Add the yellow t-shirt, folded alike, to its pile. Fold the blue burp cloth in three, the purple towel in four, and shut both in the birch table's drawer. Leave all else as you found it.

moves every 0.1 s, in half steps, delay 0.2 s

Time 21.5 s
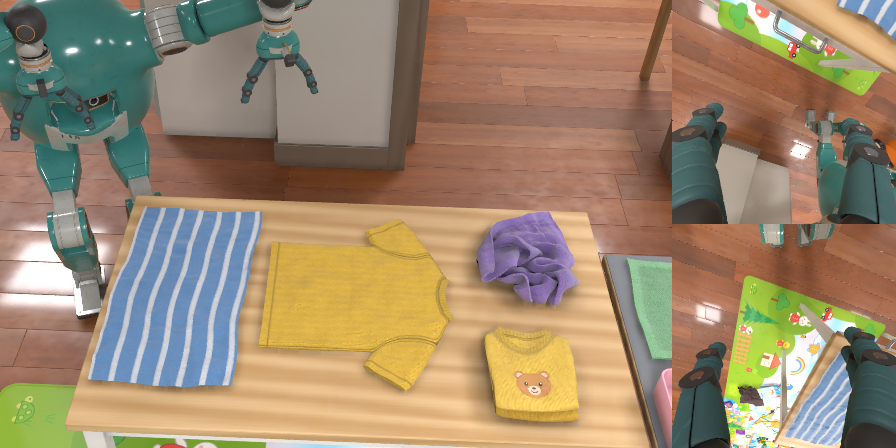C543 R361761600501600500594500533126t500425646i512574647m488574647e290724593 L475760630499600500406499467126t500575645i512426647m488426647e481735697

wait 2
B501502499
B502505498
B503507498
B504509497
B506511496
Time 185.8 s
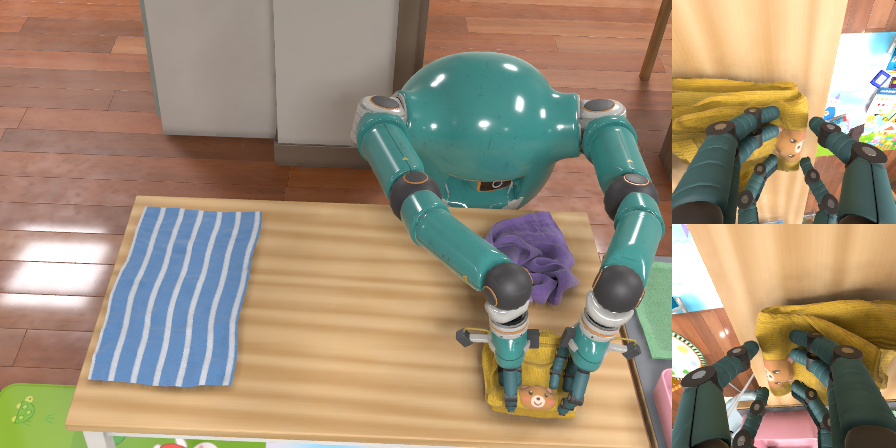C543 R578790463517598495513502599034t500463646i512514646m488514647e540750533 L599792461482598494488491401033t500537646i512487646m488487646e636749533

R500504506t500505500m500495500 L502504507503500499500t500495500i500503501m500503501
R502504507t500505500i500496501m500495500 L500504506t500495500i500504500m500504500
Rt500506500i500496501m500495500 L499504504502502501500t500495500i500504500m500505500
R501504503m500495500 L501504503t500495500i500504500
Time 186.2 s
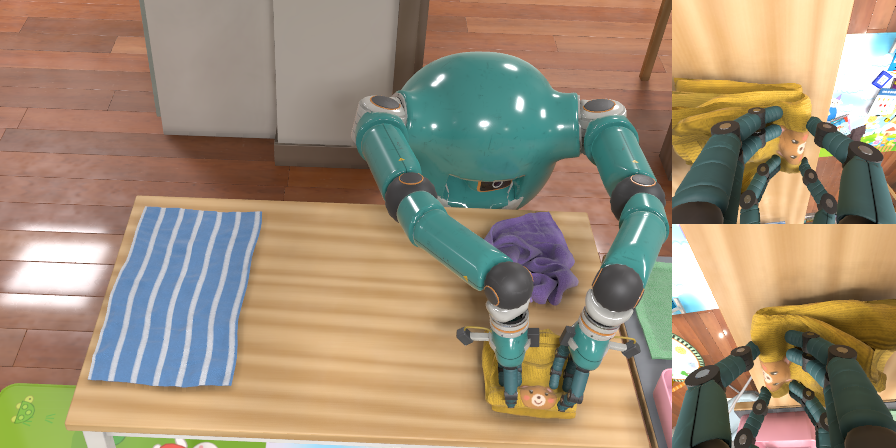C543 R578791465517598496513502599024t500467646i512509646m488509647e538750533 L599792462483598495488492401025t500532646i512491646m488491646e638749532

Rt500506500i500496500m500495500 L501502503502500501500t500495500i500504501m500504501
Rt500506500i500495500m500495500 Lt500495500i500503501m500504500
Rt500506500m500496500 Lt500495500i500504501m500505500
Rt500506500 Lt500494500
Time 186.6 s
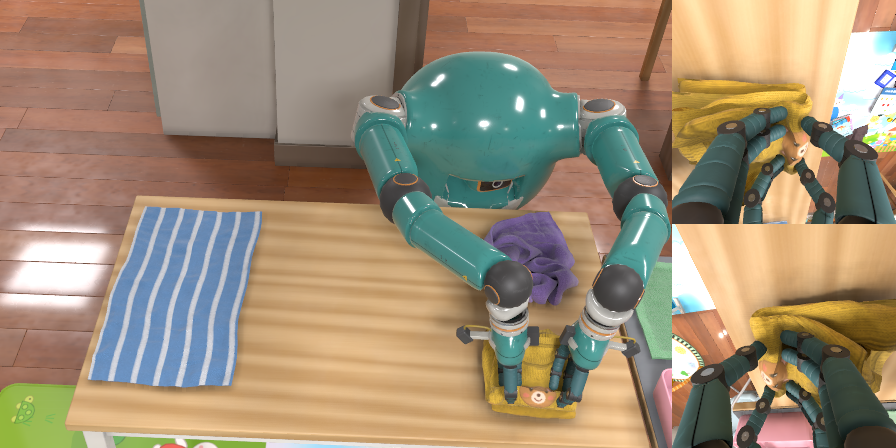C543 R578791465517598496513502599013t500473646i512504646m488504647e535750533 L599793463482598496488493401014t500527646i512496646m488496647e640749532

Rt500506499 Lt500494500i500503500
Rt500507499 Lt500494500
Rt500507499 Lt500494499
Lt500493499
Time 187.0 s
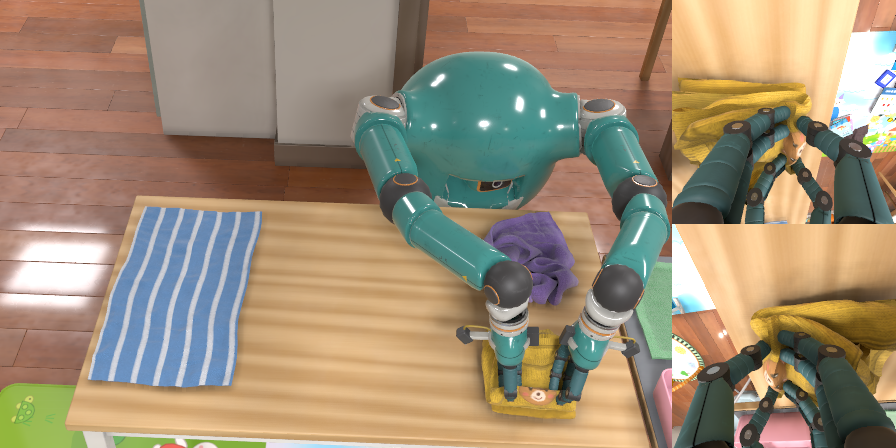C543 R578791465517598496513502599006t500478646i512501647m488502647e535750533 L599793463482598496488493401006t500522646i512499647m488499647e639749532

Rt500507497i500495498m500494497 Lt500493499
Rt500520491i500485492m500484491
Rt500531483i500476486m500475485 Lt500492497i500506497m500506497
Rt500534480i500474483m500474483 Lt500480490i500516491m500516491
Rt500533481i500475484 Lt500469482i500524485m500524485
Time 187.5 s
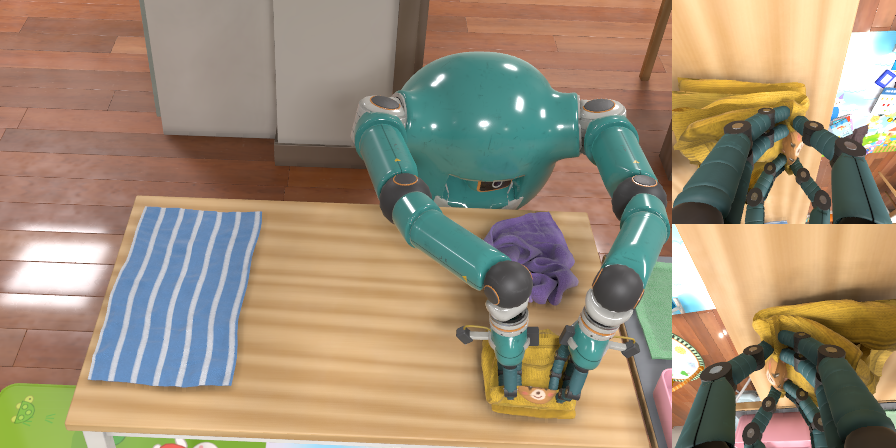C543 R578791465517598496513502599001t500482645i512500646m488500646e535750533 L599793463482598496488493401002t500518646i512499647m488499647e639749532

Lt500467480i500525483m500525484
Lt500468481
Li500524484
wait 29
R499494502503500499500 L501494503
R500486504 L500488504503500499500
R501480509 L502480507504500500500
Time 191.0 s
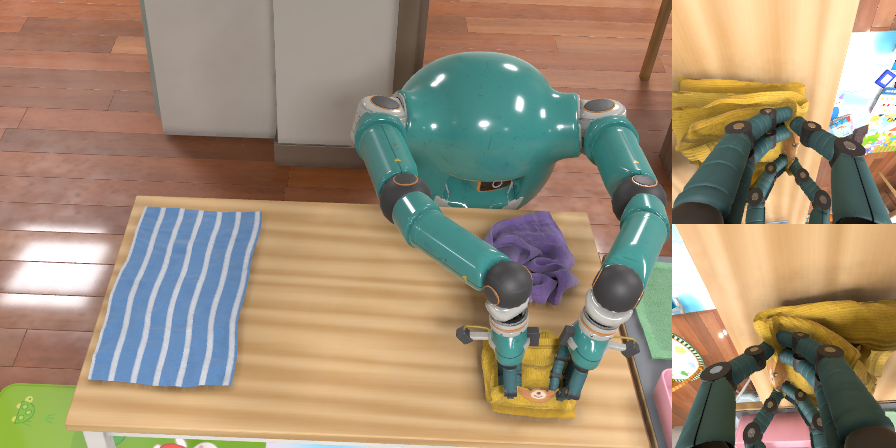C543 R578791465517598496513501599000t500483645i512499646m488500646e535750533 L599793463482598496488493401000t500515645i512501646m488502645e639749532

R498478510m500475484 L500478511504500500500
R500476513 L500474513
R501472513 L501472513502500501500
R501466515 L502466518
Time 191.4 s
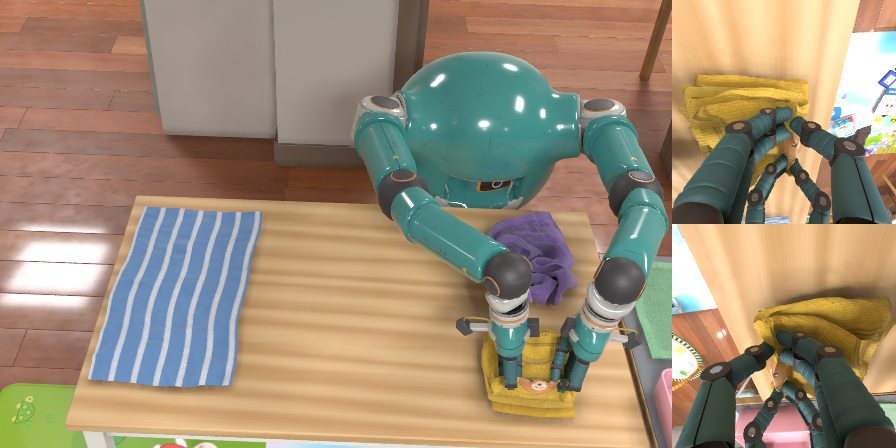C543 R578786467517598497513501599000t500483645i512499646m488500646e535748533 L599788465483598498488496401000t500515644i512502646m488502645e638747533

R501460520 L501462520
R502456524 L502456522
R503452527 L503452527
R502446529 L504448529
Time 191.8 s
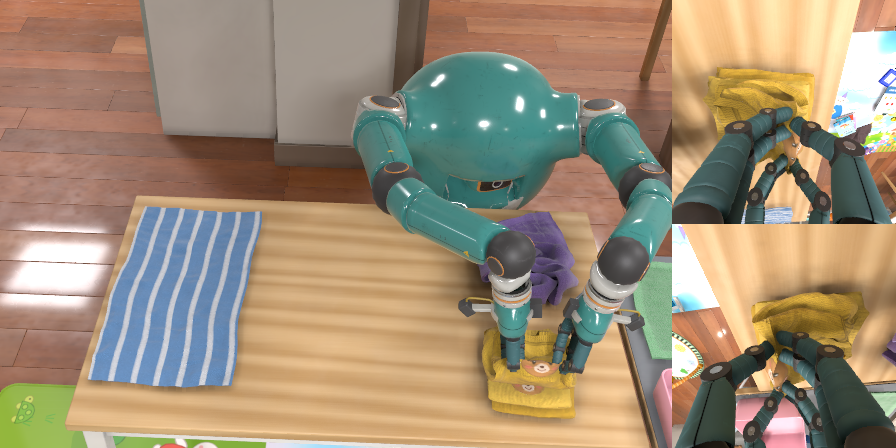C543 R578779471517598497513501599000t500483645i512499646m488500646e532745534 L600780469482598499488497401000t500515644i512502646m488502645e641744534

R504446529 L506448530
R503450531 L503448531
R504452529e494470511 L503454531
R502456529e494468511 L504456529
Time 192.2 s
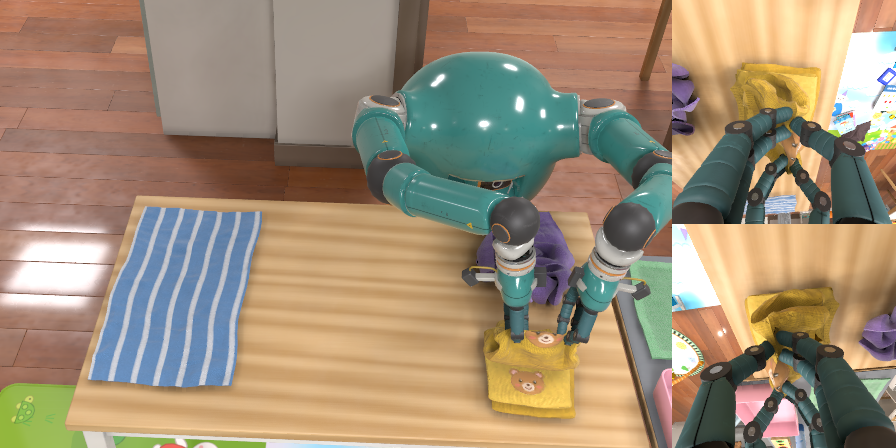C543 R579767478517598497513501599000t500483645i512499646m488500646e529739535 L600769475482598499488496401000t500515644i512502646m488502645e646738536

R502460529 L504460529
R502462529 L504460529
R504462529 L504462529
R503464531 L504464529
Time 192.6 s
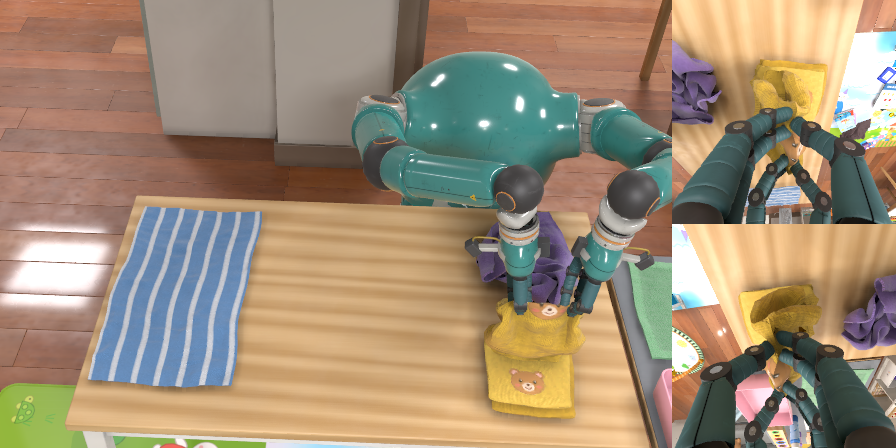C543 R580758484517598497513501599000t500483645i512499646m488500646e527733538 L601759482482598499488496401000t500515644i512502646m488502645e650733538

R503466531 L503466531
R504466529 L503468531
R503466531 L505468532
R503468531 L505468532
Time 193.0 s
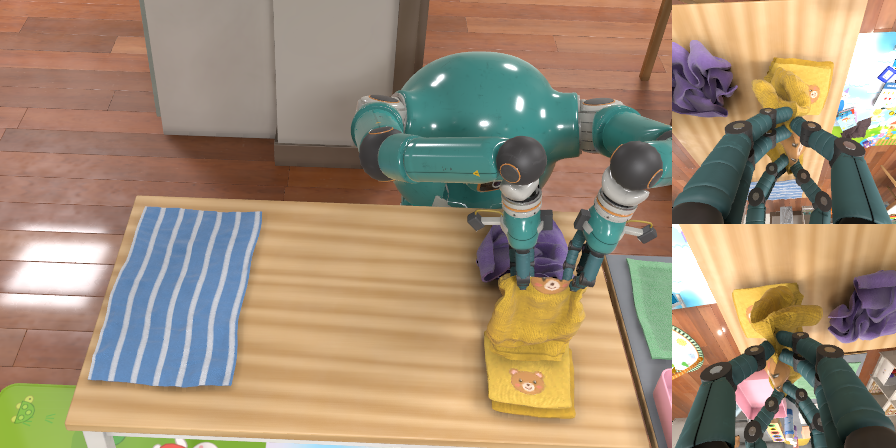C543 R581750491517598497513501599000t500483645i512499646m488500646e526730539 L602751488482598499488497401000t500515644i512502646m488502645e653729540

R504474529 L504474529
R502484518 L502484518
R500494506 L500494506501500498500
hold
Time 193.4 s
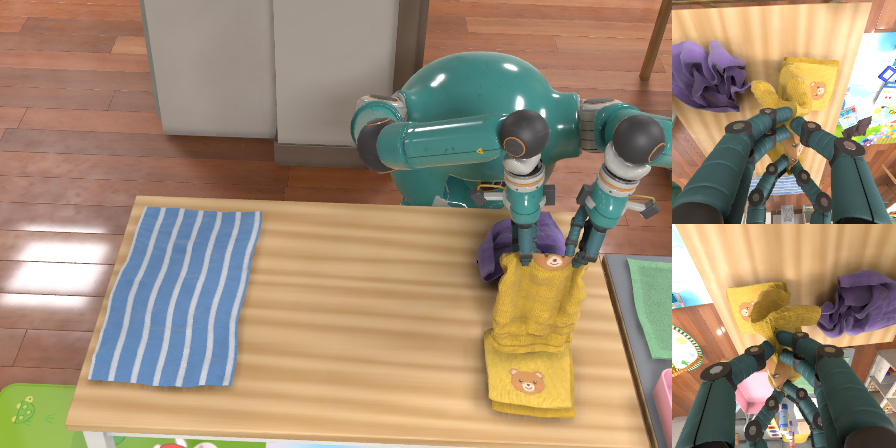C543 R581743497517598497513501599000t500483645i512499646m488500646e525726541 L603745495482598499488496401000t500515644i512502646m488502645e656726542

hold
hold
hold
hold
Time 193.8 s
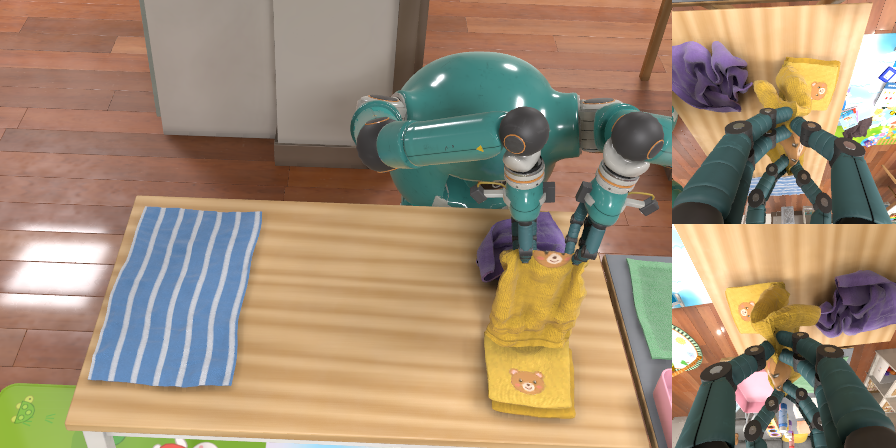C543 R581743498517598497513501599000t500483645i512499646m488500646e524726541 L603745495483599499488497401000t500515644i512502646m488502645e656725542

hold
hold
hold
hold
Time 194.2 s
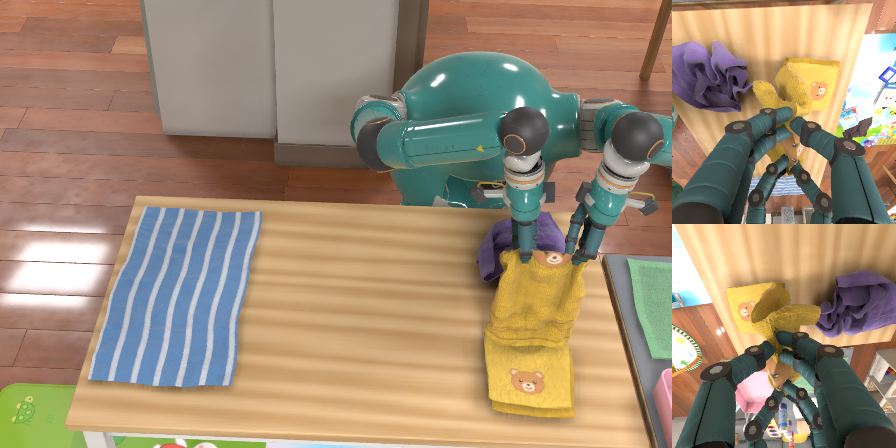C543 R581743498517598497513500599000t500483645i512499646m488500646e524726541 L603745495483599499488497401000t500515644i512502646m488502645e656725542

hold
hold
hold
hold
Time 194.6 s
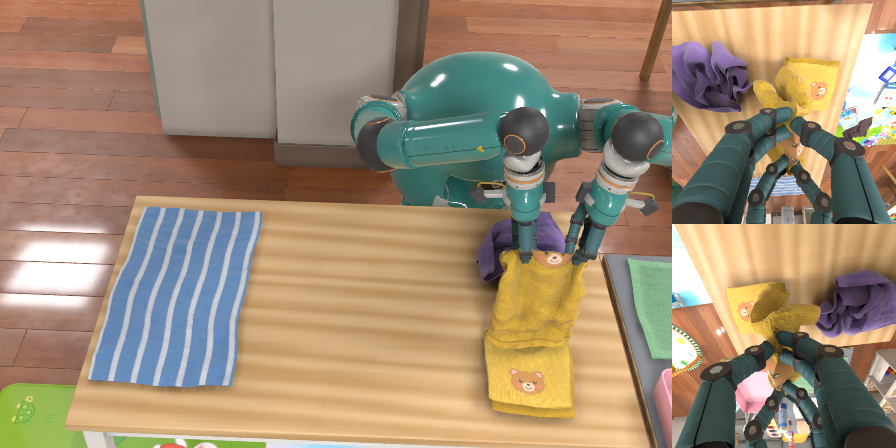C543 R581743498517598497513500599000t500483645i512499646m488500646e524726541 L603745495483599499488497401000t500515644i512502646m488502645e656725542

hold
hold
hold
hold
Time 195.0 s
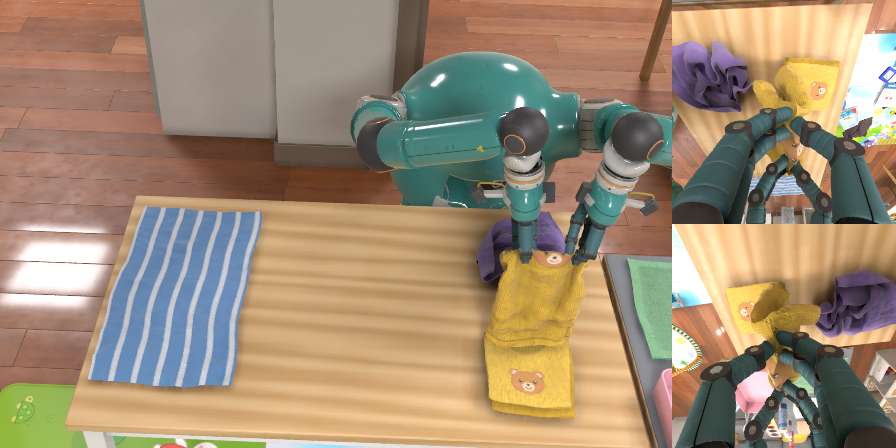C543 R581743498517598497513500599000t500483645i512499646m488500646e524726541 L603745495483599499488497401000t500515644i512502646m488502645e656725542

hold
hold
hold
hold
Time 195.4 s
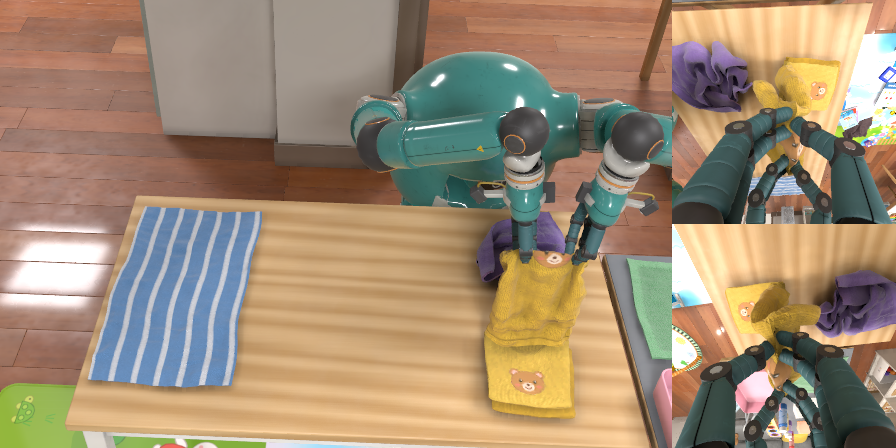C543 R581743498517598497513500599000t500483645i512499646m488500646e524726541 L603745495483599499488497401000t500515644i512502646m488502645e656725542

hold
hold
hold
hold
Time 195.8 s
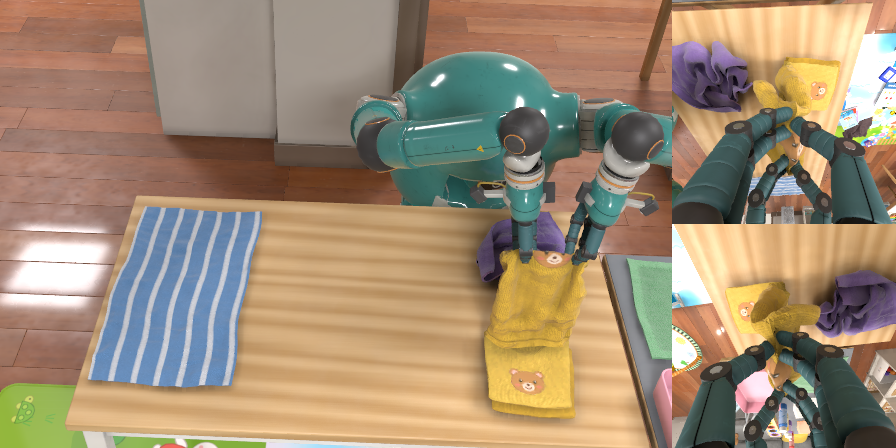C543 R581743498517598497513501599000t500483645i512499646m488500646e524726541 L603745495483599499488497401000t500515644i512502646m488502645e656725542

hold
R499500502 L501500503
R499502519 L501502520
R499504536 L500504534
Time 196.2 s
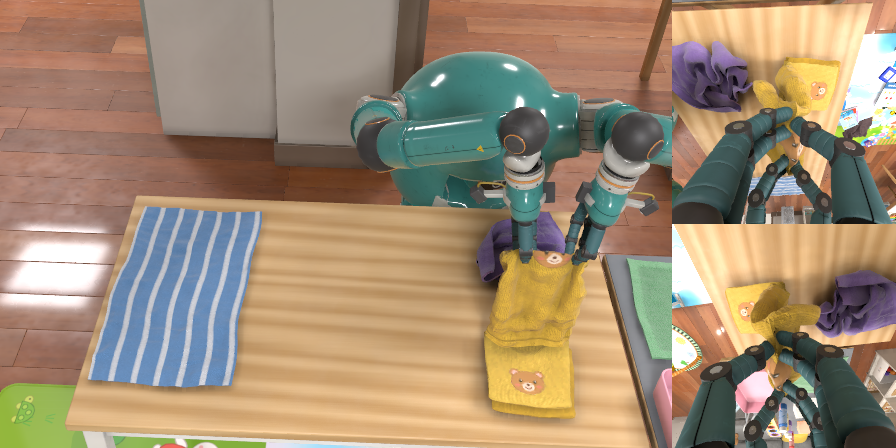C543 R581743498517598497513501599000t500483645i512499646m488500646e524726541 L603745495483599499488497401000t500515644i512502646m488502645e656725542

R499504538e469500503 L500506539
R498506533e475498503 L500508534
R499510525502500501500e480502501 L501508526e522498508
R500512517 L501510515
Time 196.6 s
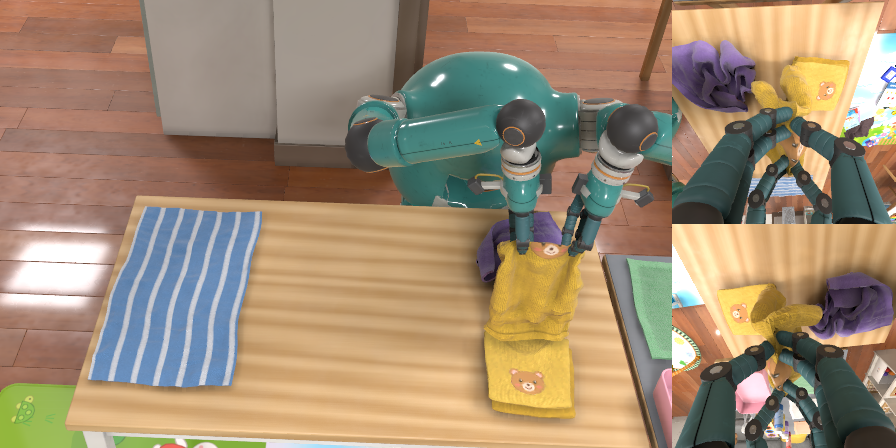C543 R581744504517598497513501599000t500483645i512499646m488500646e519726542 L603746502483599499488497401000t500515644i512502646m488502645e661726543

R500514511 L501514509
R500518506 L500520504
R499520502 L499518502
R500518500 L500518500
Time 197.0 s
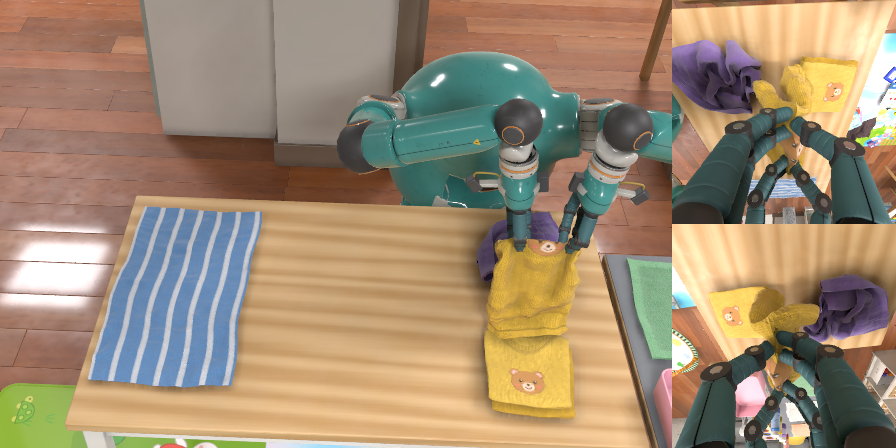C543 R581747508517599497513500599000t500483645i512499646m488500646e516727542 L603749505483599499488497401000t500515644i512502646m488502645e665727544

R500510494 L500512494
R499506485 L501506485
R498504476 L498502476
R497504469 L497502469
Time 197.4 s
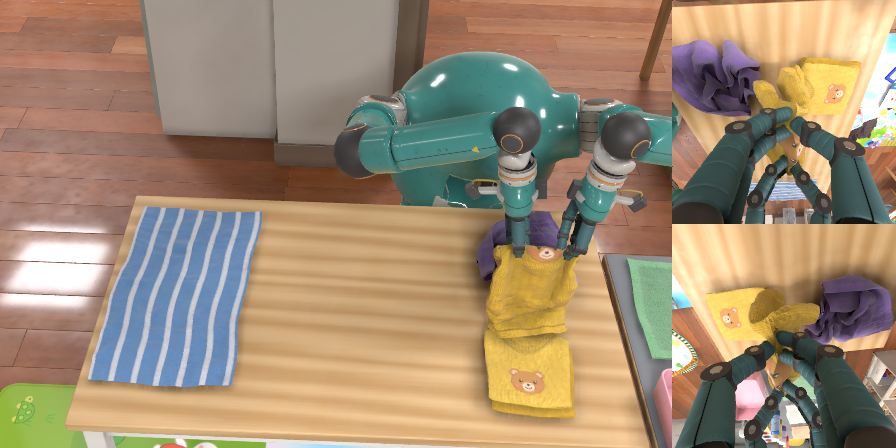C543 R581750507517598498513500599000t500483645i512499646m488500646e515729541 L603752505483598499488497401000t500515644i512502646m488502645e667728544

R496502466 L497502467
R497502467 L499504468
R499506470 L499506470
R497510473 L498510471
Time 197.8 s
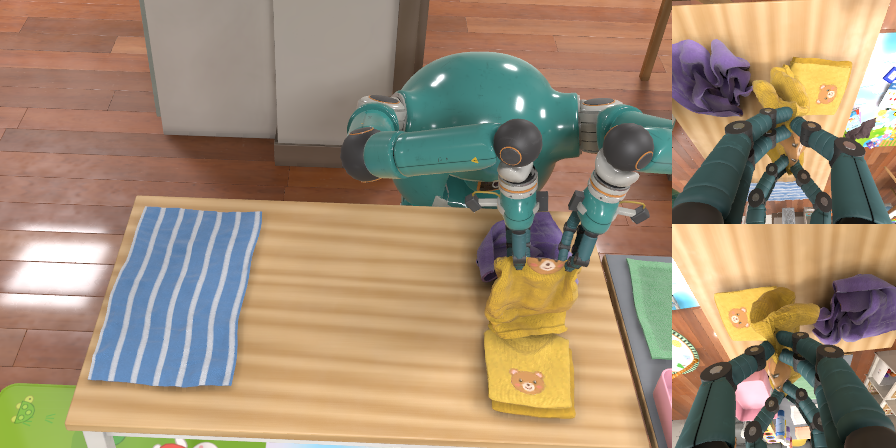C543 R581751500517599498513500599000t500483645i512499646m488500646e518730540 L602752498483598499488497401000t500515644i512502646m488502645e663729542

R497512475 L499512474
R499514474 L498514476
R497518473 L499518474
R497522473 L497522473
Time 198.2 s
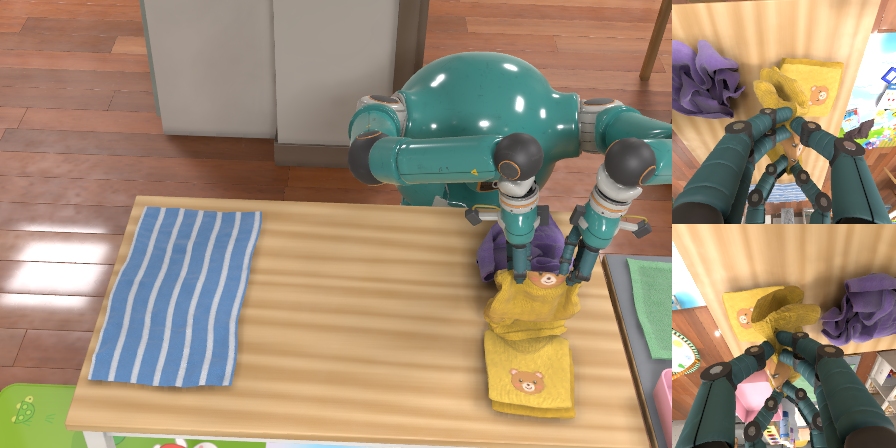C543 R580753494517598498513500599000t500483645i512499646m488500646e521731539 L602755492483599499487497401000t500515644i512502646m488502645e658730541

R498526476e503504499 L497524475
R498524478e503508497 L498522478
R497512486e501506498 L499514487
L500506496
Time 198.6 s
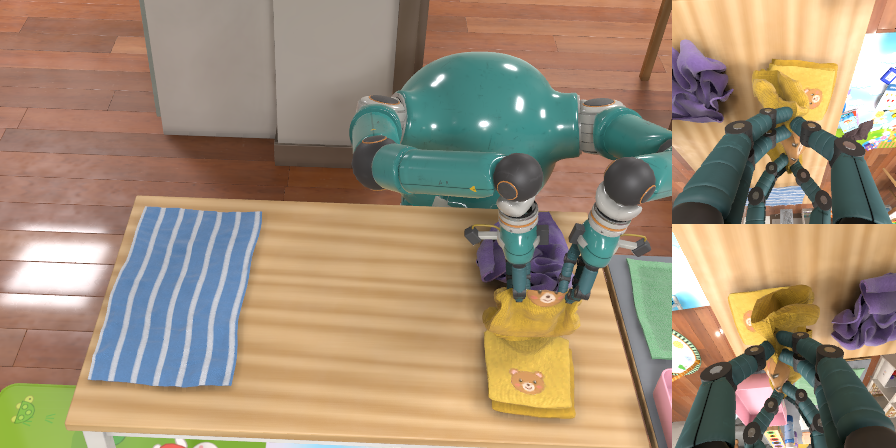C543 R580758489517599498513500599000t500483645i512499646m488500646e523733538 L601760486483599499488497401000t500515644i512502646m488502645e655732539

hold
hold
hold
hold
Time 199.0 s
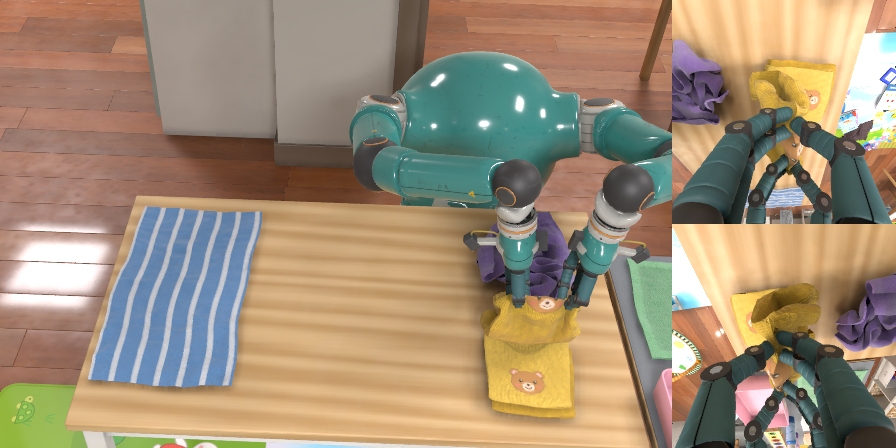C543 R580759488517598498513500599000t500483645i512499646m488500646e523734538 L601761485483599499488497401000t500515644i512502646m488502645e654733538

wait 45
R500498494 L501498492
R499496487498500499500 L499496485497500501500
R497496484 L499496485
R497496484497500501500 L499496485498500499500
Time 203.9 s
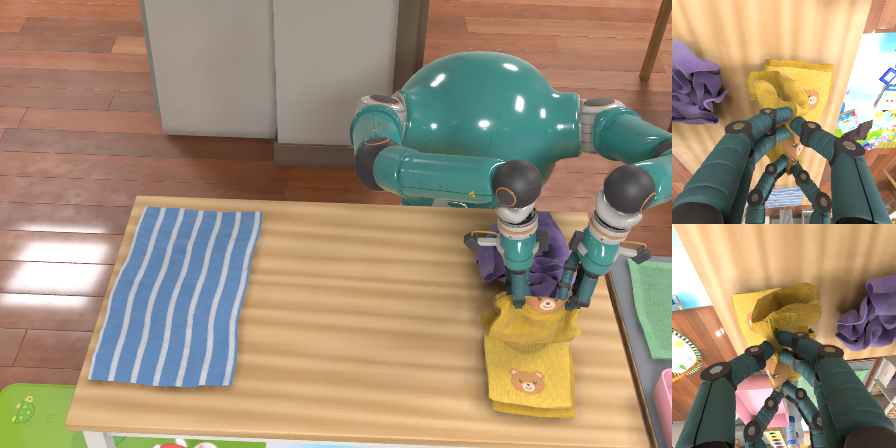C543 R580759487517598498513500599000t500483645i512499646m488500646e524734538 L601761484483598499488497401000t500515644i512502646m488502645e654733538

R497496484496500500500 L497496484498500499500
R498496482 L497496484
R498496482 L499496485496500500500
R499496485497500501500 L499496485
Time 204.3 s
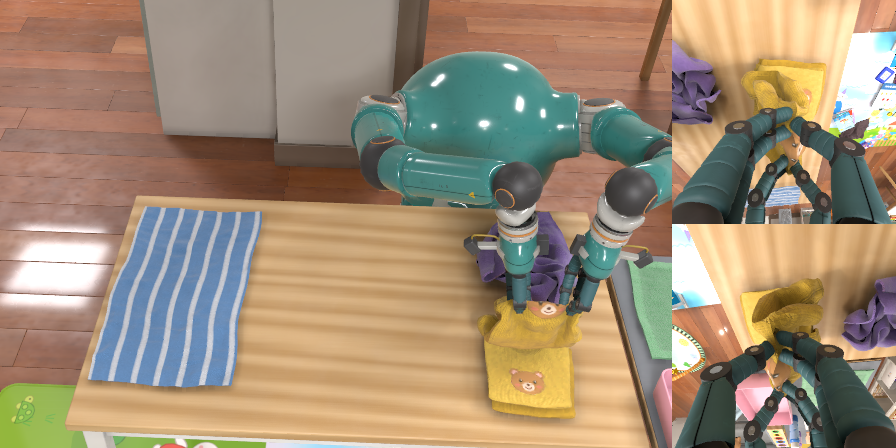C543 R579758483517598495513502599000t500483645i512499646m488500646e526733538 L600760480482598497488495401000t500515644i512502646m488502645e650732538

R499498491
L499498497
hold
hold
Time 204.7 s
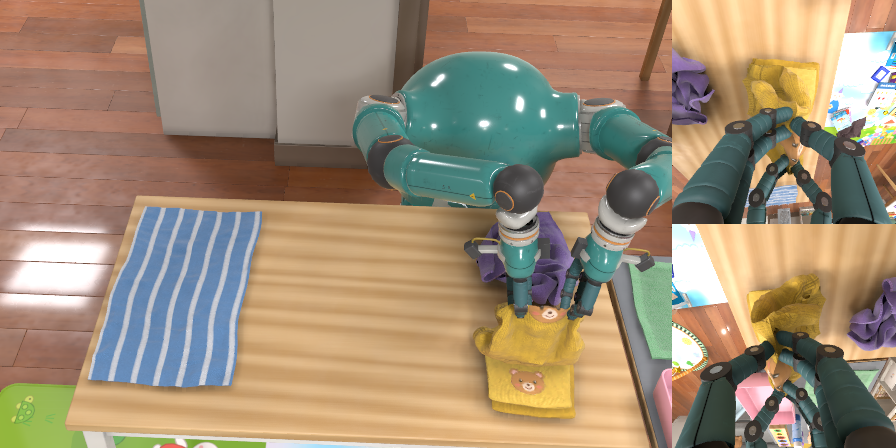C543 R579757480517598494512503599000t500483645i512499646m488500646e529733538 L600759478482598496487493401000t500515644i512502646m488502645e647732538

hold
hold
hold
hold
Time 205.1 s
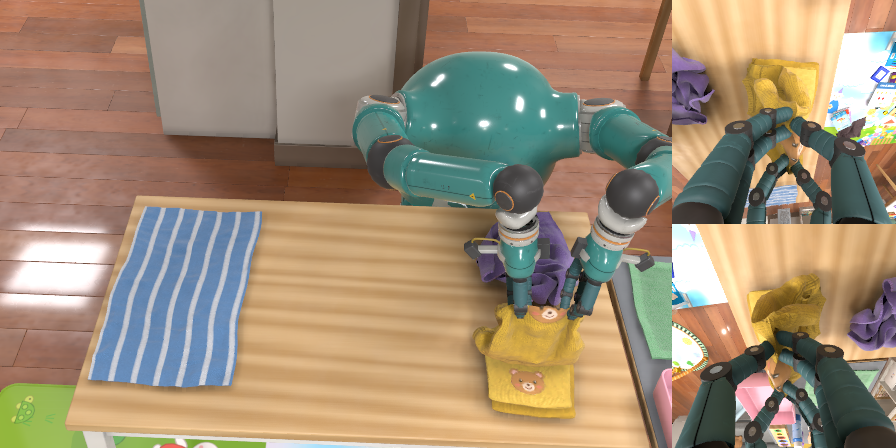C543 R579757480517598494513504599000t500483645i512499646m488500646e529733538 L600759478482598496487493401000t500515644i512502646m488502645e647732538

hold
hold
hold
hold
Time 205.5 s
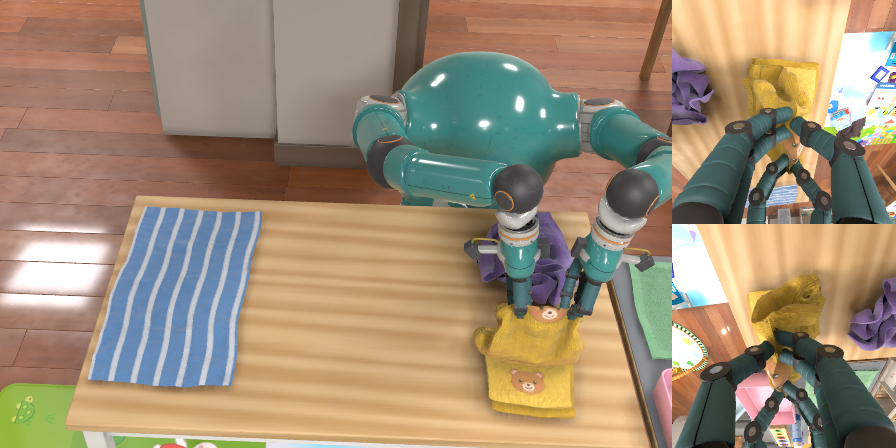C543 R579757480517598494513504599000t500483645i512499646m488500646e529733538 L600759478482598496487493401000t500515644i512502646m488502645e647732538

hold
hold
hold
hold
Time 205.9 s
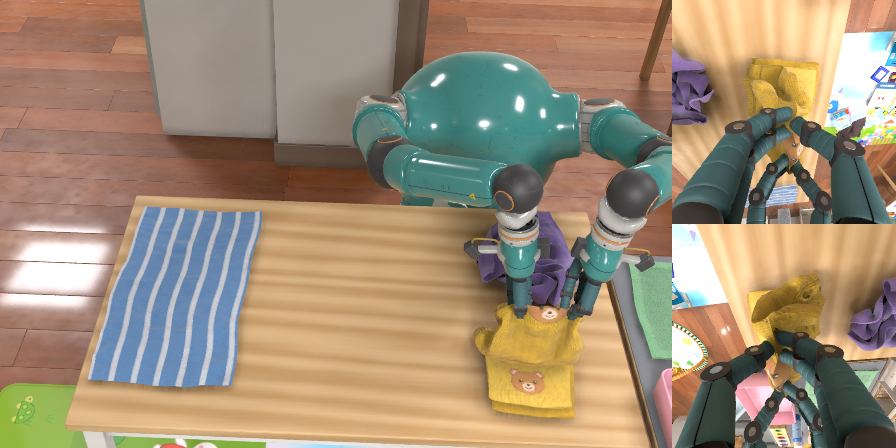C543 R579757480517598494513504599000t500483645i512499646m488500646e529733538 L600759478482598496487493401000t500515644i512502646m488502645e647732538

hold
hold
hold
hold
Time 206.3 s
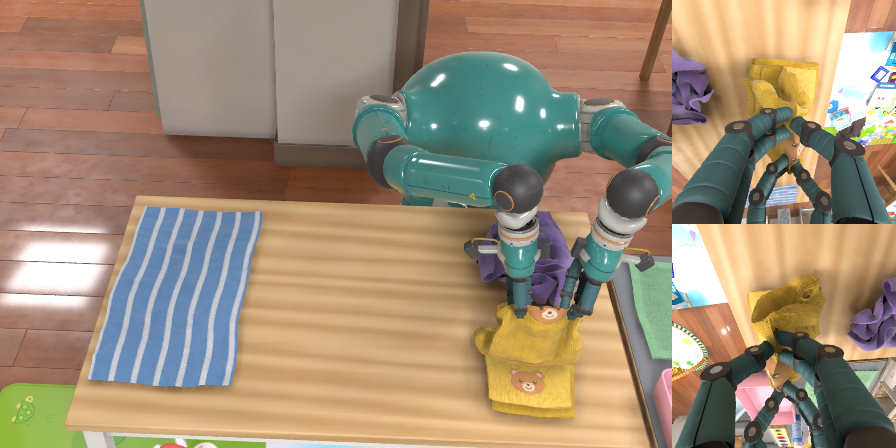C543 R579757480517598494513504599000t500483645i512499646m488500646e529733538 L600759478482598496488493401000t500515644i512502646m488502645e647732538

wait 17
R501476509502500501500 L502478507503500499500
R504454517504500500500 L504456517504500500500
R506450524 L505450526
R505458527503500499500 L505458527502500501500
